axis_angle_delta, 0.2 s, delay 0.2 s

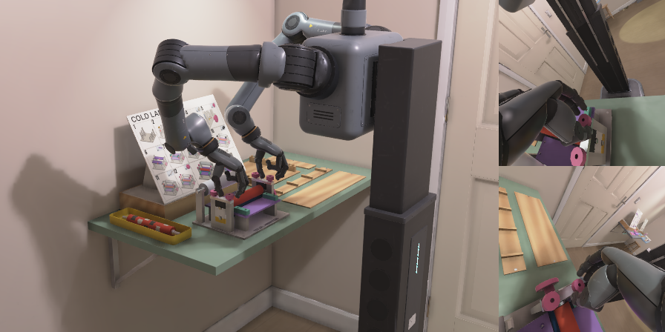R 386 -122 127, 0 0 -100, -82 -57 0, 32, tips 17 22 123, 26 71 124, 6 71 124, -13 40 66. L 387 90 128, -1 1 -100, 82 58 0, 32, tips 17 -22 123, 26 -71 124, 6 -71 124, -13 -40 66. Base. Camera -739 1519 799, 56 -77 -31, -81 -59 0

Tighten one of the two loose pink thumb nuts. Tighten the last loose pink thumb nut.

right position: -0.1 0.0 0.0; rotation: -0.01 0.00 1.00 51.0; gripper: 3.2; thumb: 0.0 0.0 0.0; index: 0.0 0.0 0.0; middle: 0.0 0.0 0.0; ring: 0.0 0.0 0.0
left position: -0.1 -0.2 -0.1; rotation: 0.00 -0.02 1.00 50.9; gripper: 3.2; thumb: 0.0 0.0 0.0; index: 0.0 0.0 0.0; middle: 0.0 0.0 0.0; ring: 0.0 0.0 0.0
base: 0.0 0.0 0.0
